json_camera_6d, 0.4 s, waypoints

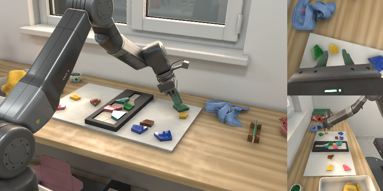R 140 34 1250, 43 85 32, -11 40 -91, 45. Base. Camera 605, 3 -91 -41
{"arm": {"position": [0.140, 0.034, 1.250], "rotation": [0.898, -0.354, -0.260, -0.106, 0.400, -0.910], "gripper": 0.045}, "base": [0.000, 0.000, 0.000]}

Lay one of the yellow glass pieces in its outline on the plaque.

{"arm": {"position": [0.159, 0.051, 1.260], "rotation": [0.854, -0.463, -0.238, -0.033, 0.409, -0.912], "gripper": 0.045}, "base": [0.000, 0.000, 0.000]}
